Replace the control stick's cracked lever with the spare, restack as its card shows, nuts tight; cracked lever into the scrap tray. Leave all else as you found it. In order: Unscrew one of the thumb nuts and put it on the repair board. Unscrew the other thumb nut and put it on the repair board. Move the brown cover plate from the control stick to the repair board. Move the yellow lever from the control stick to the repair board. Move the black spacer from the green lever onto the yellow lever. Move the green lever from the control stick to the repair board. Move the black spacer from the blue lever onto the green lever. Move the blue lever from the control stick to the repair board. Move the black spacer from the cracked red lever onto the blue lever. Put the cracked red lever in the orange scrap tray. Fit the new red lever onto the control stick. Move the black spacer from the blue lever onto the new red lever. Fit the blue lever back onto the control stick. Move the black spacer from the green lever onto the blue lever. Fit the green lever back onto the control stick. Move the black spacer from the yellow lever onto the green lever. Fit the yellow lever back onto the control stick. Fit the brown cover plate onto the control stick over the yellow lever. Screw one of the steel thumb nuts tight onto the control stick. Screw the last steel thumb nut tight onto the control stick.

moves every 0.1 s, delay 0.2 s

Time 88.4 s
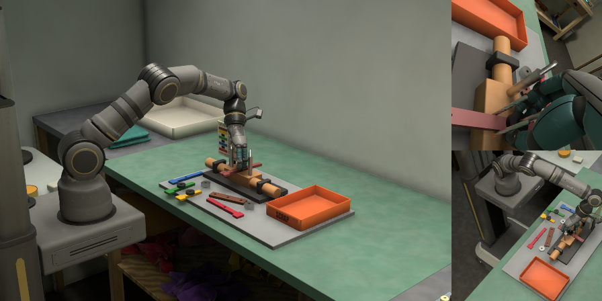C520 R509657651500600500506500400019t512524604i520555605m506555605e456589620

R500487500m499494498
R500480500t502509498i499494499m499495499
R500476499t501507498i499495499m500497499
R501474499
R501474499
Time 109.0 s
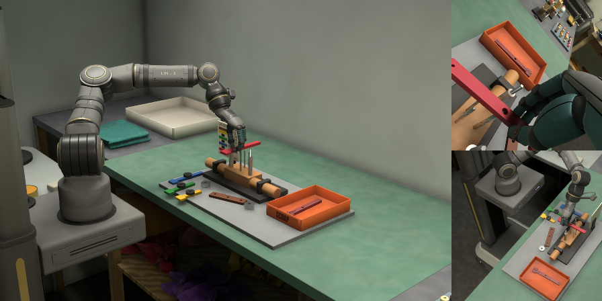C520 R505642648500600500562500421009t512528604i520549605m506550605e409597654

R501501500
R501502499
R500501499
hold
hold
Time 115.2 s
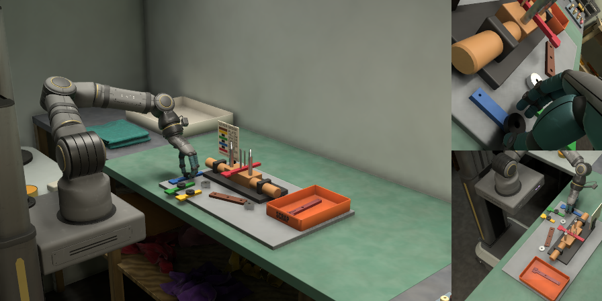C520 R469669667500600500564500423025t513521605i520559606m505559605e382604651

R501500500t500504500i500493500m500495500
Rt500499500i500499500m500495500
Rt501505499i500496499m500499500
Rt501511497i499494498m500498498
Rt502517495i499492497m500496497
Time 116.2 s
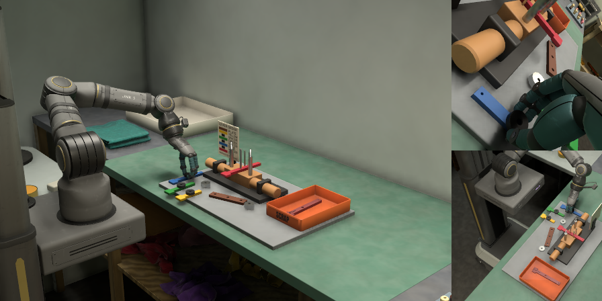C520 R469670667500600500564500423018t512524605i521555606m505554604e382604651

R505483496500503500500
R512478492500506500500
R522473486500511500500
R531468480500515500500
R538463476500519500500
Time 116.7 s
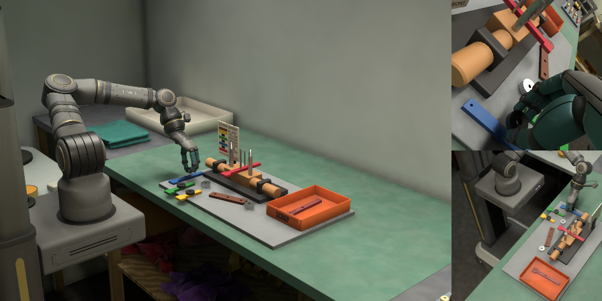C520 R471664666500600500561500421018t512524605i521555606m505554605e383602651

R542460473500521500500
R543459472500522500500
R543460472500522500500
R544464476500521500500
R545472483500520500500
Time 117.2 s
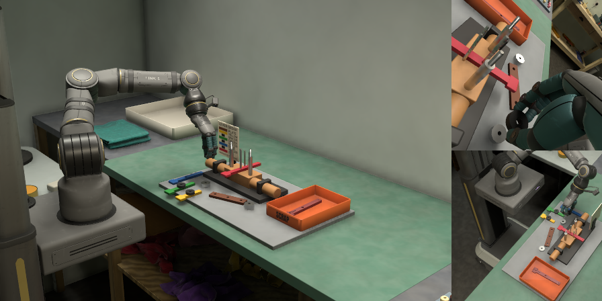C520 R487648656500600500536500407018t512524605i521555606m505554605e399599654

R544481491500518500500
R540490498500515500500
R532498501500511500500
R522504502500507500500
R512505501500504499500
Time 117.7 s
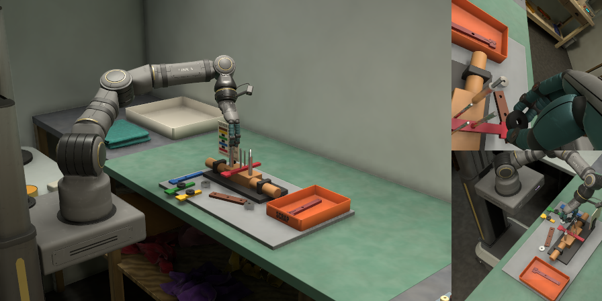C520 R506639651499600500509500400018t512524605i521555606m505554605e427601653

R505504501t503515496m500495499
hold
hold
hold
hold
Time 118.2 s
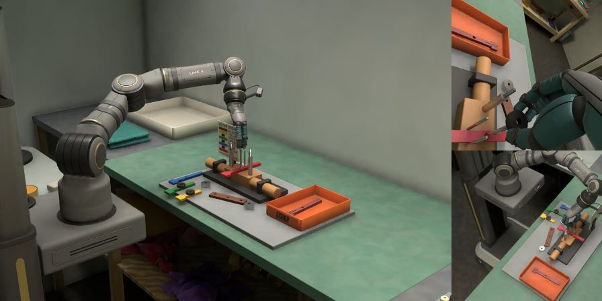C520 R509640651500600499505499400018t513524605i521555606m505554605e431603652

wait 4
R499502500
R499504500
R499505500
R500504499
R500503499
hold
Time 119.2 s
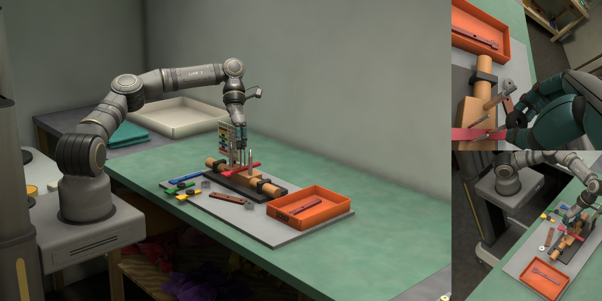C520 R508641652500600500505499400018t513524605i521555606m505554605e430604653

R500501500
hold
R501500500
hold
R501501499
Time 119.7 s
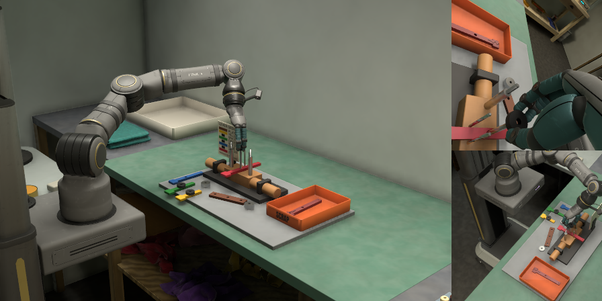C520 R508642652500600500505500400018t513524605i521555606m505554605e430604653

hold
R500502499
hold
hold
hold
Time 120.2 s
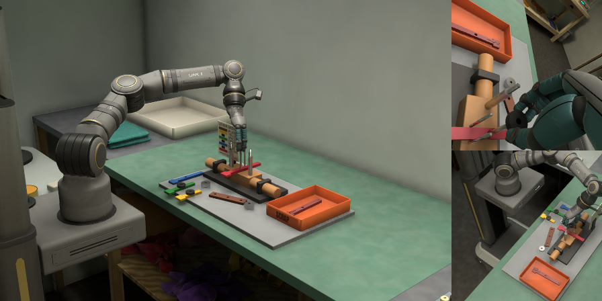C520 R508643652500600500505500400018t513524605i521555606m505554605e430604653

R501505500
R501511499t503515495i497490497
R501518499
R500522499
R500525500
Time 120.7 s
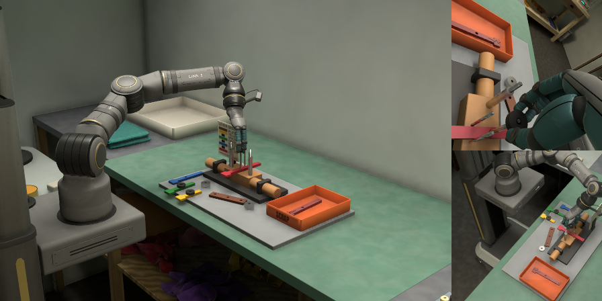C520 R508644652500600500505500400018t513524605i521555606m505554605e430605653

R500525500t502512497i499492498m500497499
R500522500t500504499i500497499m500499499
R501517499t500499500i500501500m500501500e500501500
R501511499t500499500i500501500m500501500
Rt500498500i500502500m500502500
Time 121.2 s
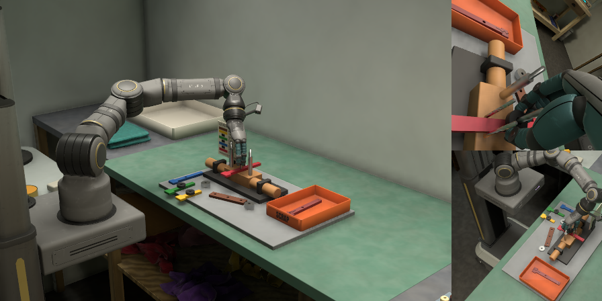C520 R508654652500600499505499400019t514524605i520556606m505554605e429608655

Rt500498500i500502500m500503500
R500500500t500494500i500505500m500507501
Rt499494500i500505500m500509501
Rm500510501
Rm500508500
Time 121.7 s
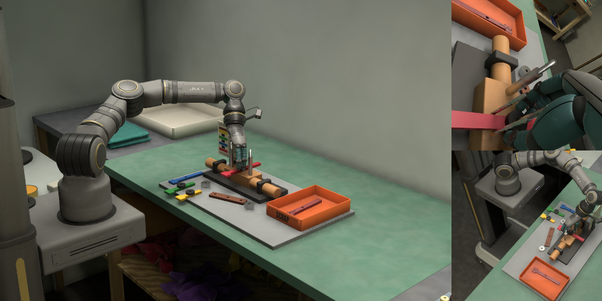C520 R509657652500600499505499400025t514520605i520559606m505557605e429608655

Rm500502500
R500496499m500498500
R500490499m500497500
R501481499
R501474500t500501500
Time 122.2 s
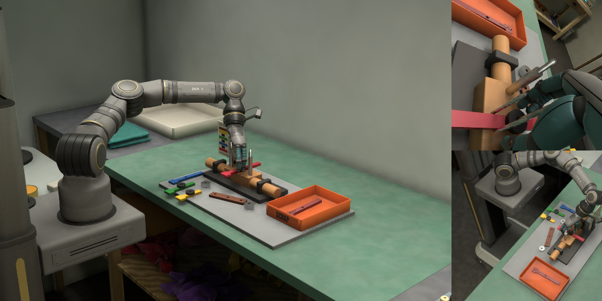C520 R508657652500600500505499400036t513516605i520563606m505565605e429608655

R501469500m500499500
R500467499
R496469496500499500500t500505500i500495500m500495500
R490475491500496501500m500495500
R482486489500492501500t500504499i500497499m500499499
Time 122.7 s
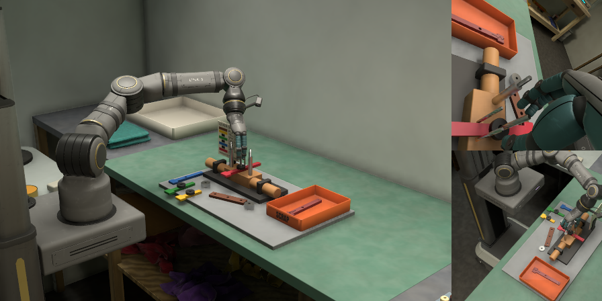C520 R508645652500600500506500400034t513516605i520563606m505563605e430603653

R474498491500489501500t500508498i500495499m500497499
R466510498500486500500t499501500i500499500m500499500
R458520507500483500500
R453527514500481500500
R449531519500479500500t500499500
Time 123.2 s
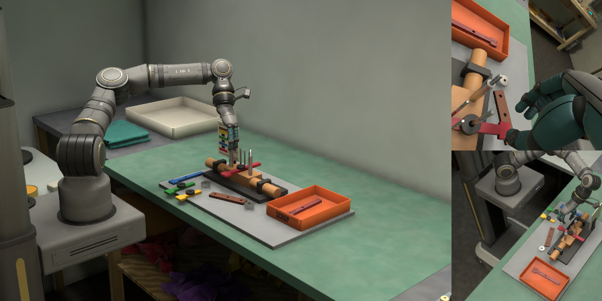C520 R500642649500600500517500401021t513524604i520556605m505558605e418599654

R448533521500479500500
R447533521500478500500
R450532520500479500500
R454528517500481501500
R463523514500485501500
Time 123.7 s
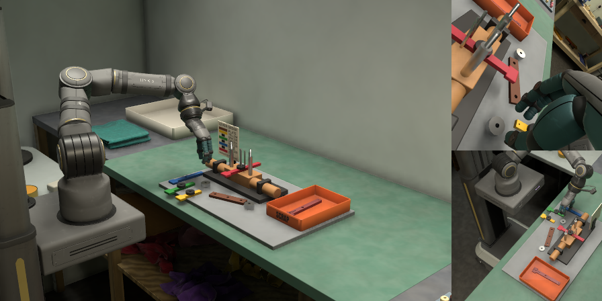C520 R479654657500600500545500411024t513521604i520557606m505558605e392598652

R473517510500489501500
R484511507500493500500
R492506503
hold
hold
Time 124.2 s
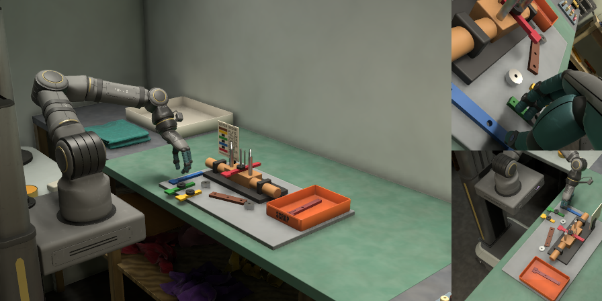C520 R464664663500600500564500423024t513521604i520557606m505558605e377599646

hold
R502506500
R502513500
R502518500
R501519499t500503500i500496500m500498500
